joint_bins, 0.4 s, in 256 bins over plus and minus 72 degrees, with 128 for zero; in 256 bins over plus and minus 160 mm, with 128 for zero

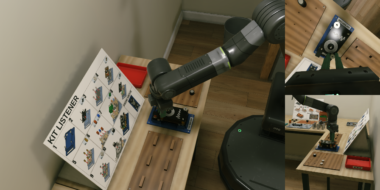R joints 52 45 65 0 70 -6, 375 -507 64, 0 0 -100, 71 70 0, 15. Torso joints 369. Camera 978 -239 995, -55 -31 -78, -41 91 -8

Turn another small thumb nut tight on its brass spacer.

128 128 128 128 128 217 0 128
